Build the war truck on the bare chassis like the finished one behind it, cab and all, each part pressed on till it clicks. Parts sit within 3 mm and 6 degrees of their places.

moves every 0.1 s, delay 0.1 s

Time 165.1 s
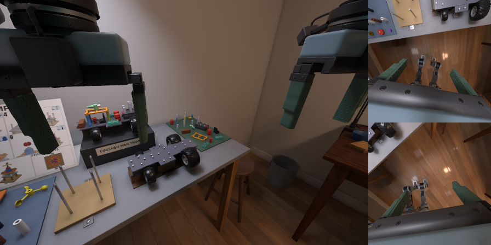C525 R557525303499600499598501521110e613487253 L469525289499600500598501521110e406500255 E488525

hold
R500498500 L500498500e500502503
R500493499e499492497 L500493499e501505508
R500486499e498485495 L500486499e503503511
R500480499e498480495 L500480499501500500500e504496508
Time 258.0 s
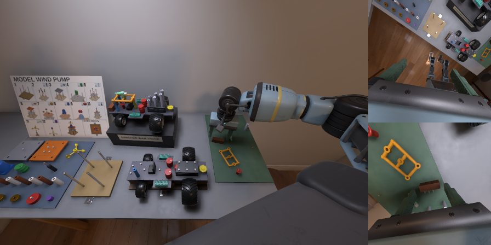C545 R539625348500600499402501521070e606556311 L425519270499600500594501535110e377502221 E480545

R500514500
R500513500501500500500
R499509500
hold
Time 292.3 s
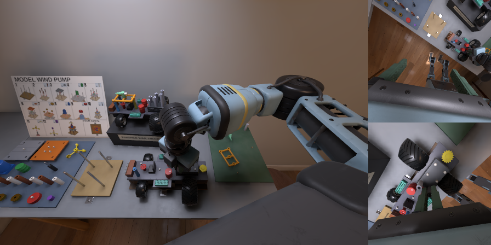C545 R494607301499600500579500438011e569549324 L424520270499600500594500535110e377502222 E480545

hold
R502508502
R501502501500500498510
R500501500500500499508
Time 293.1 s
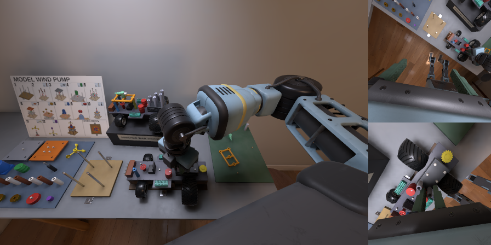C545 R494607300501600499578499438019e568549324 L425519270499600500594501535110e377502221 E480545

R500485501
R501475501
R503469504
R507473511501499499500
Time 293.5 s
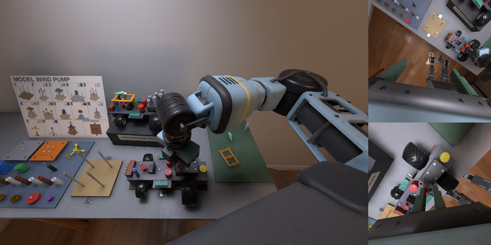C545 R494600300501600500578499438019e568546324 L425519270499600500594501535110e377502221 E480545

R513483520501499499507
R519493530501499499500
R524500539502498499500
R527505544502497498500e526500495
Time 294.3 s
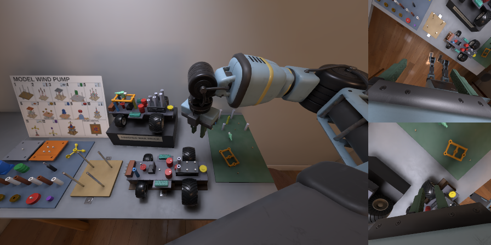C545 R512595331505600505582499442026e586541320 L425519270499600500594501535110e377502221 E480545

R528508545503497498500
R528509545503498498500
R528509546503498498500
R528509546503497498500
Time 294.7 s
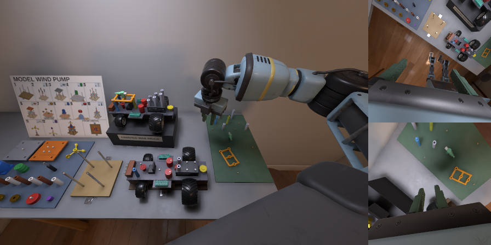C545 R525599352507599509584499445026e593543318 L425519270499600500594501535110e377502221 E480545

R527509545503497498500
R527509545503497499500
R527509546503497499500
R528509546503498498500
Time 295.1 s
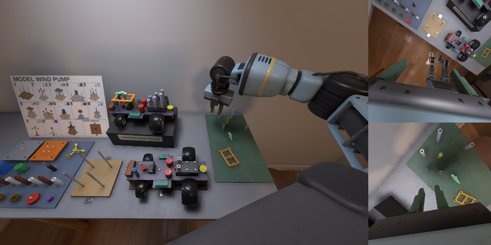C545 R537603372509599513586499449026e594545318 L425519270499600500594501535110e377502221 E480545

R526510543503498498500
R521513536503498499500
R515517527503498499500
R508518516
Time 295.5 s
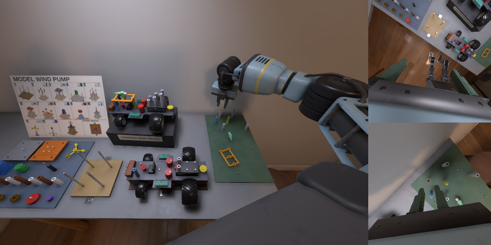C545 R547609389511598516587498452026e590547319 L425519270499600500594501535110e377502221 E480545

R502514506
R499508501
hold
R500500500
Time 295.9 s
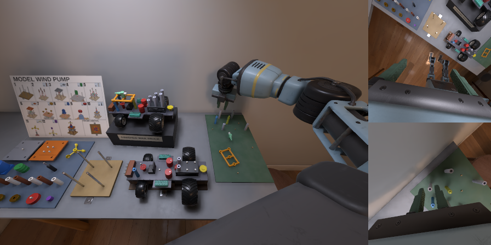C545 R549614392511598518588498452026e588550320 L425519270499600500594501535110e377502221 E480545

hold
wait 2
R500504500e499498500
R500509500
R500514500
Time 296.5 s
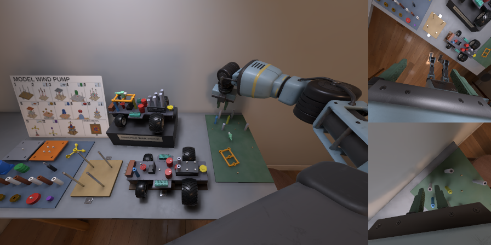C545 R549615392511598518588499452026e588550320 L425519270499600500594501535110e377502221 E480545

R500517500
R500514500
R500510500
R500505500500500501500
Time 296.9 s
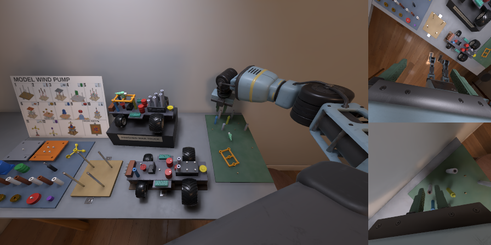C545 R549621392511598518588498452026e586553320 L424519270499600500594501535110e377502221 E480545

hold
hold
R500500500500500500474
hold
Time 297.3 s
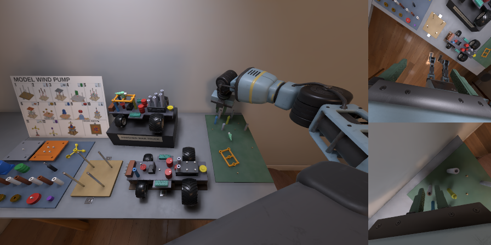C545 R548623392510598518588499452026e586553320 L424519270499600500594501535110e377502221 E480545

hold
hold
hold
hold
R500493500
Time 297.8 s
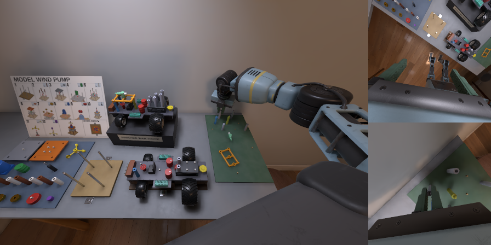C545 R548623392510598518588499452010e586553320 L424519270499600500594501535110e377502221 E480545

R500484499
R498473496
R496466493
R494464489
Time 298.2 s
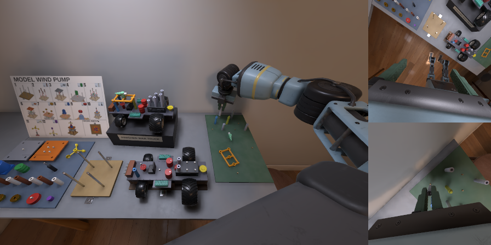C545 R548614391510598518588499452010e588550320 L424519270499600500594501535110e377502221 E480545

R493467485
R492476482
R490485479
R485491471
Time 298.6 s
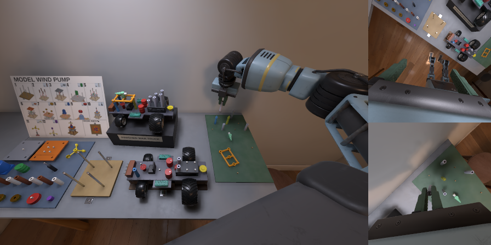C545 R545601384511598518588499452010e593545318 L424519270499600500594501535110e377502221 E480545

R481493463
R478493458
R477493454
R477494453e502494499
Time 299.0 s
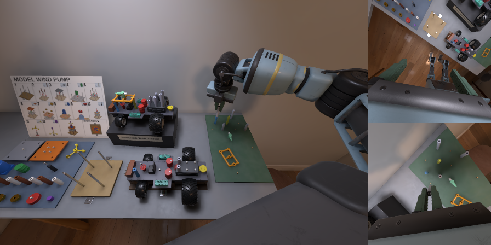C545 R536598367510598518588500452010e597543317 L424519270499600500594501535110e377502221 E480545

R476494453
R476493453
R476494453
R476493453
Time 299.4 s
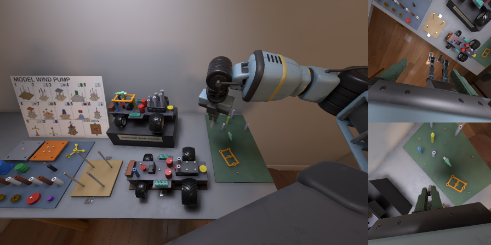C545 R527595347511598518588500452010e597541316 L424519270499600500594501535110e377502221 E480545

R476493453
R476494453
R476494454e476493508
R478494457e475493508
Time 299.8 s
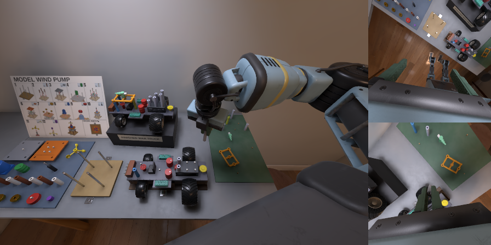C545 R516592326510598518588500452010e590540319 L424519270499600500594501535110e377502221 E480545

R481495461e475495507
R485500469e477498505
R488504479
R494510488
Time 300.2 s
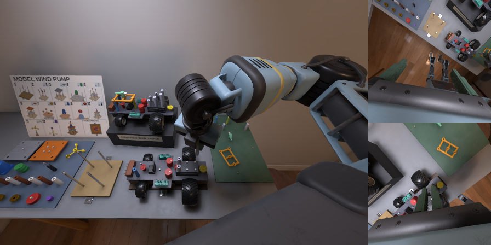C545 R510590311510598518588500452010e579537322 L425519270499600500594501535110e377502221 E480545

R497512495
R499508499
hold
hold
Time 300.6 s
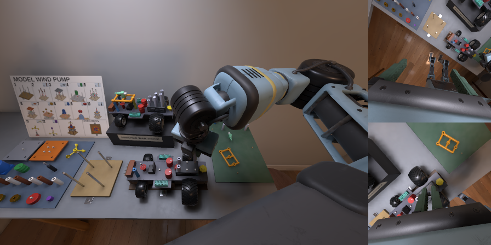C545 R508594308510598518588499452010e576539323 L425519270499600500594501535110e377502221 E480545

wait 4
R501503499
R501507499
R500509500
R500508500
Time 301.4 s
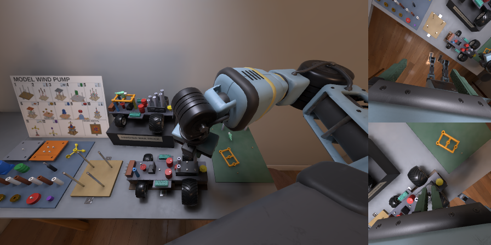C545 R508595308510598518588500452010e576540323 L425519270499600500594501535110e377502221 E480545

R501509500
R502511500
R503512500
R504516500
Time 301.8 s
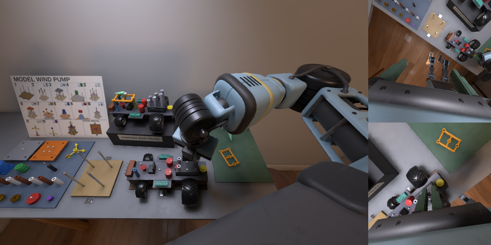C545 R508598308510598518588500452010e577542323 L425519270499600500594501535110e377502222 E480545

R504517500
hold
hold
R502509500
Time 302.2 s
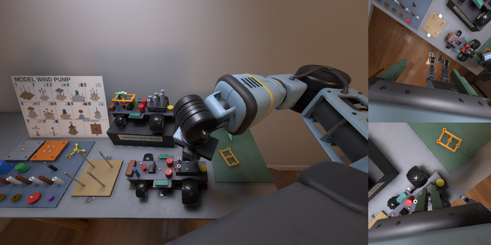C545 R508599308509598519588501452010e577543323 L424519270499600500594500535110e377502222 E480545

R501502500499501499510
R500501500499501499509
R500500500
hold
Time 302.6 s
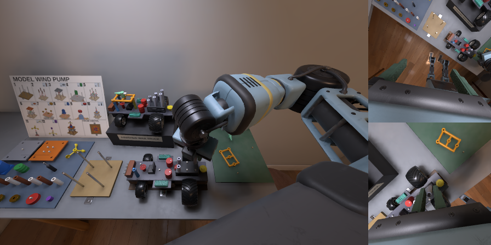C545 R508599307510598518588500452019e576542322 L425519270499600500594501535110e377502221 E480545

R500498500
R500492500
R500485501
R502479503500500501500
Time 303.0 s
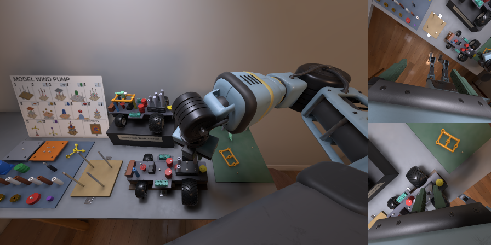C545 R508596307510598518588500452019e576542323 L425519270499600500594501535110e377502221 E480545

R505479506499501501507
R511488515498502501500e518493496
R517499524498504501500e526499494
R523509533498505501500e531505491
